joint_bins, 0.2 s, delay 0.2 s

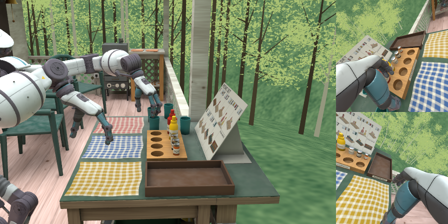R joints 123 48 -68 125 63 -96 70, 683 -119 198, 0 0 -100, 100 0 0, 119, tips 21 -14 152, 30 130 154, 6 130 155. L joints 133 72 -87 111 83 -63 19, 736 344 154, 0 1 -100, -93 38 0, 79, tips 21 -8 153, 34 -108 155, 9 -108 154. Torso joints 285. Base. Camera 1215 -1056 633, -24 92 -31, 97 26 1

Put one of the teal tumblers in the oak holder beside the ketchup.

128 128 128 128 128 128 128 255 128 128 128 128 128 128 128 128 128 126 133 127 115 142 132 98 170 128 128 128 128 128 128 128 128 128 127 128 128 128
